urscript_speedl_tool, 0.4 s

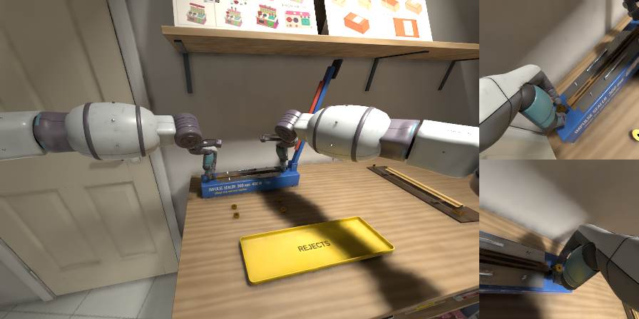R 206 355 668, 16 99 1, 14 -3 99, 9, tips 21 38 153, 23 80 155, 8 54 93. L -125 356 594, 0 100 1, -13 1 -99, 10, tips 21 -36 153, 23 -78 154, 9 -54 93. Base. Head 14 26. Camera 455, 0 44 90, 100 0 0

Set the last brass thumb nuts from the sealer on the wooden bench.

speedl(in_tool([0.000, 0.000, 0.000, 0.00, 0.00, 0.00]), a=5) # right
rq_move(255) # right
set_thumb([0.001, 0.015, -0.004]) # right
set_index([0.003, -0.020, -0.004]) # right
set_middle([0.000, -0.001, -0.003]) # right
speedl(in_tool([0.000, 0.000, 0.000, 0.00, 0.00, 0.00]), a=5) # left
rq_move(242) # left
set_thumb([0.000, -0.009, 0.000]) # left
set_index([0.002, 0.002, 0.001]) # left
set_middle([0.000, 0.000, 0.000]) # left
set_base([0.000, 0.000, 0.000])
set_head([0.00, 0.00])
